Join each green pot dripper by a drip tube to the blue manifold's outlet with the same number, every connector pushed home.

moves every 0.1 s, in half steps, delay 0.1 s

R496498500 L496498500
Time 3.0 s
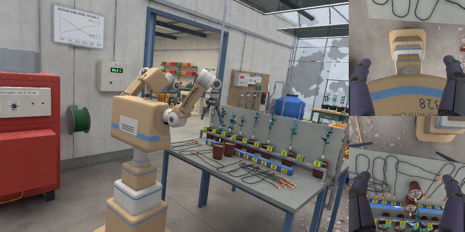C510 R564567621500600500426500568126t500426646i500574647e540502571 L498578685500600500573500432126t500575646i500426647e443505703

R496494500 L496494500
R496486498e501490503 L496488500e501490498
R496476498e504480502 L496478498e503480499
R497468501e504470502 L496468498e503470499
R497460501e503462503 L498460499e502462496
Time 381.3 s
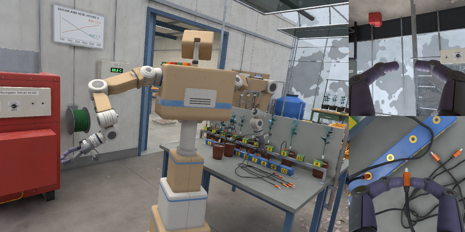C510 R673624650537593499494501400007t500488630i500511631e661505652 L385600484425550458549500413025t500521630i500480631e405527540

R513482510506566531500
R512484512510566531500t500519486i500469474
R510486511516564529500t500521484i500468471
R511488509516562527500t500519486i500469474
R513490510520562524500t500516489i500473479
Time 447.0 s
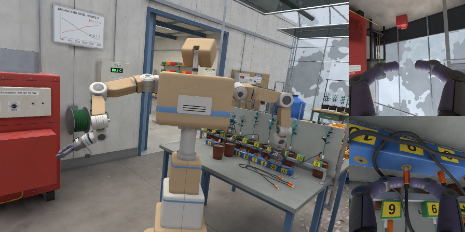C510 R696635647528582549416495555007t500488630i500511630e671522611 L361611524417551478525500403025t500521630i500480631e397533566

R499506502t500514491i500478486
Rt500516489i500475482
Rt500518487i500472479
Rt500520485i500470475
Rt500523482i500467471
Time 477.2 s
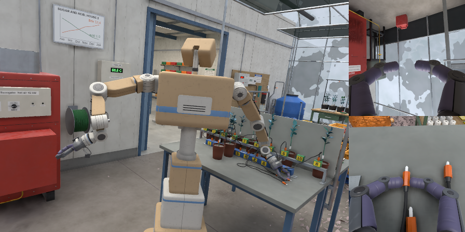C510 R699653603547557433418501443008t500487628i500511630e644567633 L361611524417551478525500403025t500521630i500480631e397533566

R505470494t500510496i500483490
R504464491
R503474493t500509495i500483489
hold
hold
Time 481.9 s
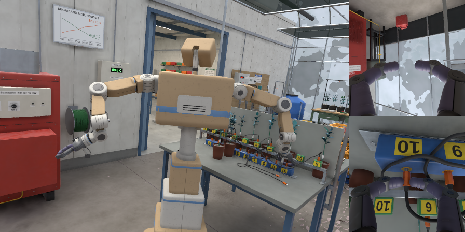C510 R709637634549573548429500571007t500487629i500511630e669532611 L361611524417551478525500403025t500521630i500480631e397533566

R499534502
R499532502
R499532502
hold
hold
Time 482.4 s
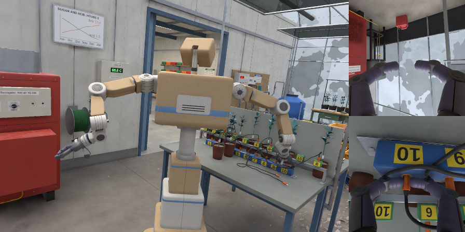C510 R709640634549572549430500571008t500487629i500512629e668536611 L360612524417551478525500403025t500521630i500480631e397533566

hold
hold
R498508504t500520486i500469476
R497494501497500501500t500510494i500483489
R492484494t500497499i500501498
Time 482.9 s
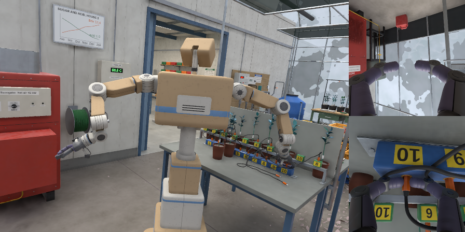C510 R709640634548573548430500571007t500487629i500511630e668535611 L361611524417551478525500403025t500521630i500480631e397533566

R484476486t500492500i500509500
R474468475t500491501i500511501
R466462469497498501500t500494502i500510502
R460444467486484511500t500498501i500504501
R458430466475466522500
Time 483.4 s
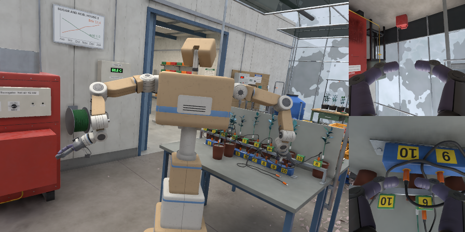C510 R703633628547575547428501570025t500479630i500521631e670529609 L361611524417551478525500403025t500521630i500480631e397533566

R463442475470450524500i500499500
R472462483468440523500
R480478491466436518500
R483486494466434513500
R482492496466434507500
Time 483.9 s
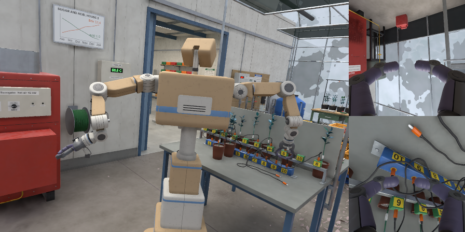C510 R694622622511593536404501526025t500479630i500520631e670506609 L361611524416550478525500403025t500521630i500480631e397533566

R482496496465434504500
R480502500465436500500
R479506502466436493500
R477512503464438488500
R475518502459440484500
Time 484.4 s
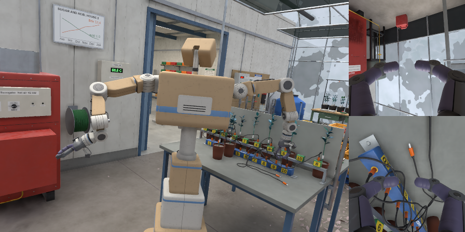C510 R688623620499600506406501466025t500479630i500520631e669500614 L361611524416550478525500403025t500521630i500480631e397533566

R477528503456446476500
R476536505455454469500
R480538504455464463500
R487540505456472456500
R489532504464480462500
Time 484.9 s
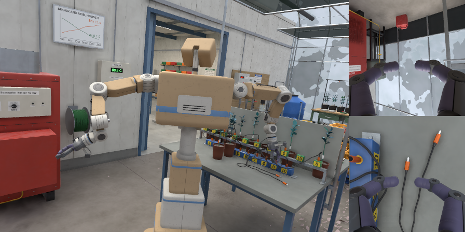C510 R684632620529591471429500429025t500479630i500520631e670515617 L361611524417551478525500403025t500521630i500480631e397533566

R489522506477488474500e470616513
R489520506482492481500e471574535
R490518507486492483500e474546552
R496510505490494487500e482524545
hold
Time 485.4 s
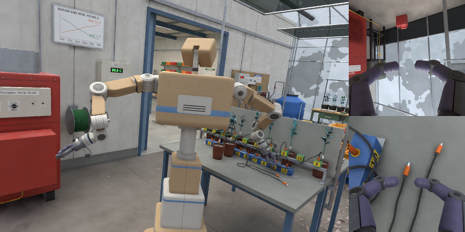C510 R682638621550576459438499422025t500479630i500520631e664543621 L361611524417551478525500403025t500521630i500480631e397532566

R500500500
hold
R501500498
R506512492493504490500e485518528
R516528483483510479500e462544555
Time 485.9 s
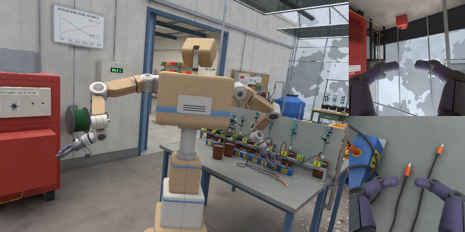C510 R682638620552575458437500422025t500479630i500520631e663544623 L361611524417551478525500403025t500521630i500480631e397533566

R522540486478510475500e443564564
R522546486480510476500e428574558
R515544491488506484500
R509536495497500492500
R502528495
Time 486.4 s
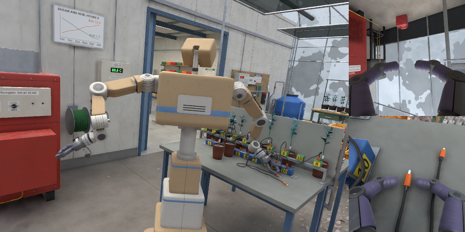C510 R687649616560557444431500427025t500479630i500520631e649559637 L361611525417551478525500403025t500521630i500480631e397533566

R502518496
R500510500
hold
hold
Rt500505500i500495500
hold
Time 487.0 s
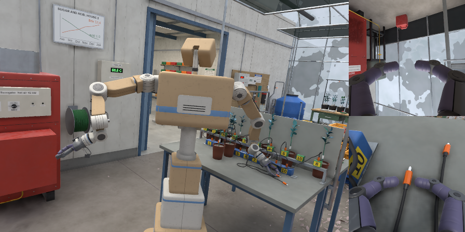C510 R688652616561557444432501427025t500479630i500520631e645563637 L361611524417551478525500403025t500521630i500480631e397533566

Ri500495500
Rt500503500i500495500
Ri500495500
Rt500503500i500495500
Rt500503500i500495500
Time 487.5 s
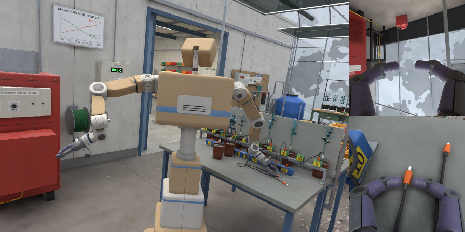C510 R688652616561557445432501427013t500484630i500513631e645563637 L361611524417551478525500403025t500521630i500480631e397533566

Rt500501499i500496498
Rt500511493i500482488
Rt500519486i500471476
R501496498t500522484i500469472
R501490498t500521485i500469473
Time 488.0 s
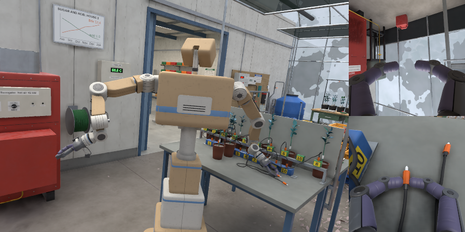C510 R687653616561557445432501427008t500487629i500511630e645563637 L361611524417551478525500403025t500521630i500480631e397533566

R503480497t500519487i500471476
R507468494t500516490i500474481
R507468494t500512493i500478486
R503480497t500511494i500481488
hold
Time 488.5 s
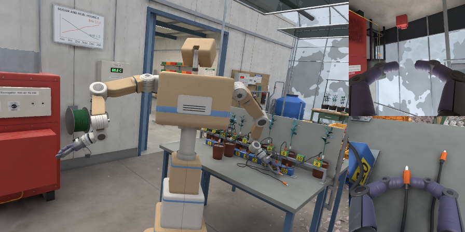C510 R689647615561557445432501427007t500487629i500511631e650559635 L361611524417550478525500403025t500521630i500480631e397533566

hold
R496476498512506512500
R493452497524512524500
R492430499536518536500t500512492i500479486
R492416503545524542500t500515491i500476483
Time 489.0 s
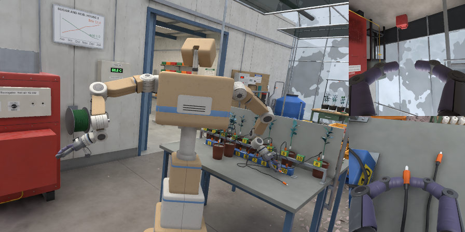C510 R688642615553566448429501430007t500487630i500511631e659549631 L361611525417550478525500403025t500521630i500480631e397533566

R489410515551526543500t500517489i500473480
R485410528552526541500t500519487i500470476
R481408546552526536500t500520485i500468472
R478408563550528531500t500522482i500466468
R478414578541526525500
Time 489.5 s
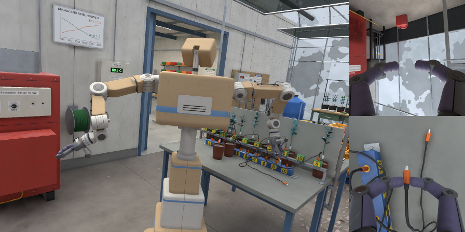C510 R683620621515596478415502448007t500488630i500511632e670507608 L361611524416550478525500403025t500521630i500480631e397533566

R477420591533522519500e488462459
R476432597525520513500
R478438602520518509500
R478446608518516508500
R476456608516514507500
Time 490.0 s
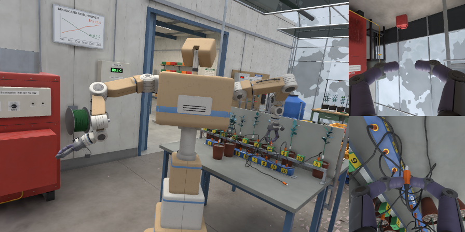C510 R677600646499600505406501467007t500488630i500511632e668497601 L361611524417551478525500403025t500521630i500480631e397533566

R475464609517514506500
R477472610518516504500
R474480616518518504500
R473486615518518504500
R473496615519520502500
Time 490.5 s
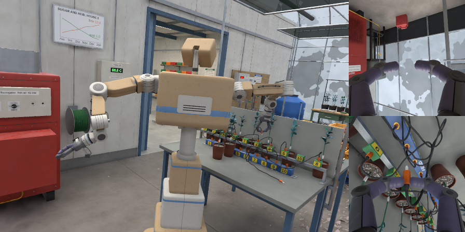C510 R670592676496598522402500481007t500488630i500511632e670507611 L361611524417551478525500403025t500521630i500480631e397533566

R473506615522526501500
R475520609524530500500
R475534609529532500500
R477550599532534497500
R478566589534538493500
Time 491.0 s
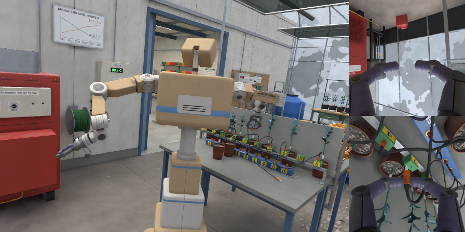C510 R663595707502591541400500505007t500488630i500511632e668525626 L361611525417551478525500403025t500521630i500480631e397533566

R484570561529532493500e481554518
R491562535525524494500e486540507
R497538516515514496500
hold
R501500498503500499500t500522483i500466470
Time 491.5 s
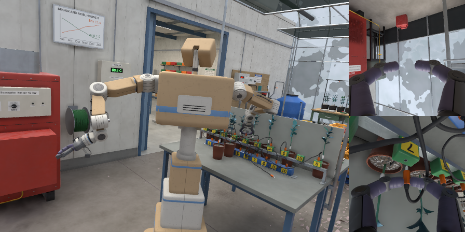C510 R660611723518580558405500530007t500488630i500511632e663538632 L361611525417551478525500403025t500521630i500480631e397533566

Rt500519487i500470476
Rt500515490i500474481
Rt500512493i500478486
Ri500479487
R500500496498500504500
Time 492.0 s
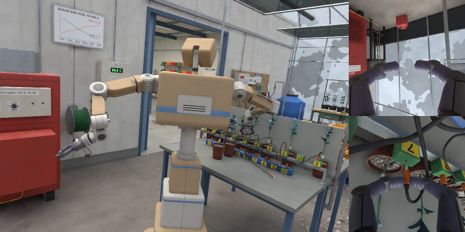C510 R660611723518579559405500530007t500488630i500511632e664538631 L361611524417550478525500403025t500521630i500480631e397533566

R501502492497500507500
R502504495497500507500
R501504498
R500504500
R500504500
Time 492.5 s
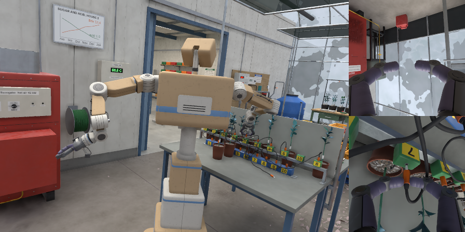C510 R660612722515581557405496530007t500488630i500511632e664537631 L361611524417550478525500403025t500521630i500480631e397533566

R500506500
R500506500
R500506500
R501506498t500513492i500478485
Rt500515490i500475481
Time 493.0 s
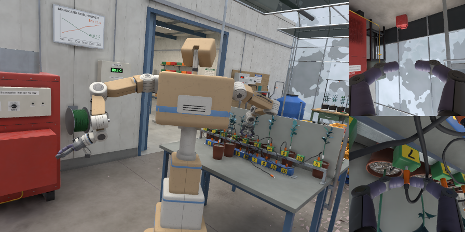C510 R660614722515581557405496530007t500488630i500511632e663538631 L361611524417551478525500403025t500521630i500480631e397533566

R500504500t500518488i500472478
Rt500520486i500469474
Rt500521484i500467471
R500506500t500523482i500465467
R501514498
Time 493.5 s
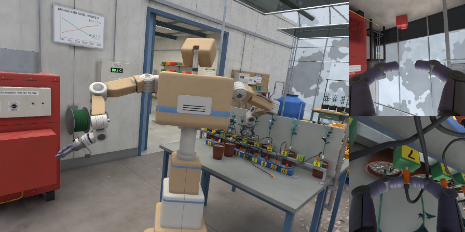C510 R660614722515581557405496530007t500488630i500511632e663538631 L361611524417551478525500403025t500521630i500480631e397533566

R501524498
R501532498
R501540498
R503542499
R503544499
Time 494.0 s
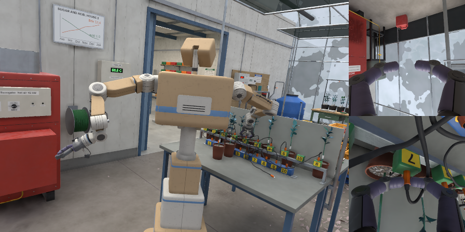C510 R660616722515580558405496531007t500488629i500512632e663540631 L361611524417551478525500403025t500521630i500480631e397533566

R501544498
hold
R502536496i500464470
hold
R501532498t500522485i500465471
R501514498t500516490i500472480
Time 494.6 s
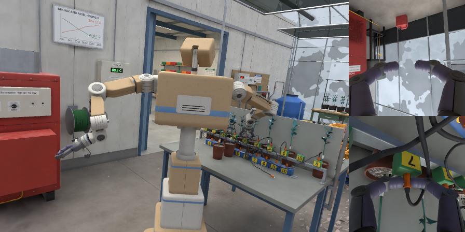C510 R661618722515580559405496531008t500488628i500512630e662541632 L361611524417551478525500403025t500521630i500480631e397533566

R499496497t500503498i500491494
R498484490t500493501i500506499
R496476480t500491501i500510500
R493466466t500491501i500511500
R488460458t500496500i500509500
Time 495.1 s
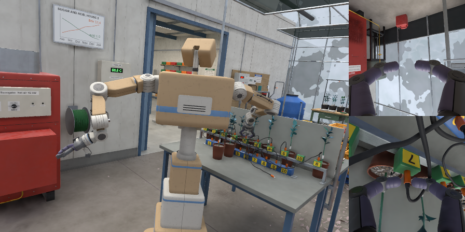C510 R660615719515581557405496530019t500481630i500517630e664538630 L361611525416550478525500403025t500521630i500480631e397533566

R489434451493496501500i500503500
R495410443486490502500t500501500i500499500
R509414427476482505500
R519432408469474506500
R528456394466470507500
